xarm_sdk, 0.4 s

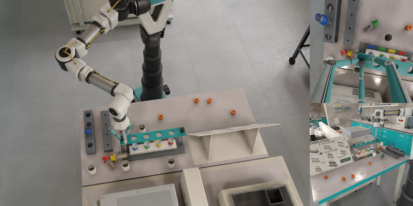R 555 -437 177, 2 -1 -100, 57 82 1, 16, tips 0 -15 198, 14 8 199, -11 7 199. Base. Camera 1296 -630 1624, -50 25 -83, 44 90 1
arm.set_servo_cartesian([555.3, -436.7, 177.4, 179.6, 1.2, 145.2])
arm.set_gripper_position(80)
arm.move_thumb(0.0, -15.4, 198.1)
arm.move_index(13.8, 7.6, 198.7)
arm.move_middle(-11.0, 6.7, 199.0)
base.move(0.0, 0.0, 0.0)

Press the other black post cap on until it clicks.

arm.set_servo_cartesian([555.2, -437.5, 176.8, 179.7, 1.1, 145.2])
arm.set_gripper_position(110)
arm.move_thumb(0.0, -19.4, 198.0)
arm.move_index(17.0, 9.3, 198.7)
arm.move_middle(-14.2, 8.3, 199.0)
base.move(-0.1, 0.0, 0.0)
